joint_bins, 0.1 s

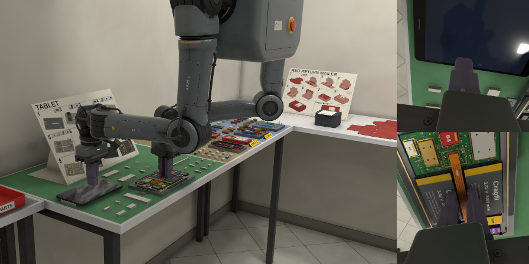R joints -4 4 -34 94 -26 -88 -30, 314 -23 31, 0 0 -100, 100 2 0, 14. L joints -3 -2 4 96 -22 -94 19, 410 235 62, 0 0 -100, 2 -100 0, 0. Torso joints 638. Base. Camera -557 1192 583, 50 -83 -26, -85 -53 3

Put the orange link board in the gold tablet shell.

128 128 128 128 128 128 128 0 128 128 128 128 128 128 128 1 128 128 128 128
